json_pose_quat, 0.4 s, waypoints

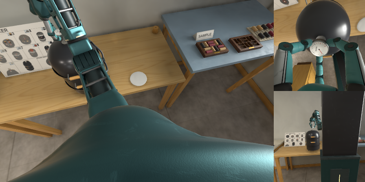R 609 237 407, 6 10 -99, -59 -80 -11, 40, tips 0 -28 151, 24 14 151, -25 15 151. Base. Camera 92 -11 776, 44 -8 -89, -17 -99 0
{"arm": {"position": [0.609, 0.237, 0.407], "rotation": [0.056, -0.948, 0.314, -0.013], "gripper": 0.040, "thumb": [0.000, -0.028, 0.151], "index": [0.024, 0.014, 0.151], "middle": [-0.025, 0.015, 0.151]}, "base": [0.000, 0.000, 0.000]}

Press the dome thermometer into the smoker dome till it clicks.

{"arm": {"position": [0.609, 0.237, 0.397], "gripper": 0.026, "thumb": [0.000, 0.004, 0.133], "index": [-0.015, -0.005, 0.125], "middle": [0.016, -0.008, 0.120]}, "base": [0.000, 0.000, -0.001]}
